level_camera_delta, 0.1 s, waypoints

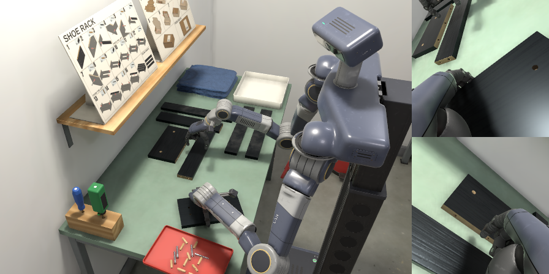R -36 1033 1255, -1 100 0, -95 0 30, 47, tips 15 4 125, 15 89 125, 6 44 75, -10 40 66, -21 39 60. L -1 1087 922, 0 100 0, 19 0 -98, 96, tips 16 27 115, 21 -120 115, 4 -120 117, -12 -120 114, -28 -111 97. Base. Camera 1093, 0 62 79, 100 0 0

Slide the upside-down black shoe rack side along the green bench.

R500500500500500500501t500500500i500500500m500500500r500500501l501500500 L465502519500520501500t495488505i500513506m501507502r501507503l500500500 B500500500
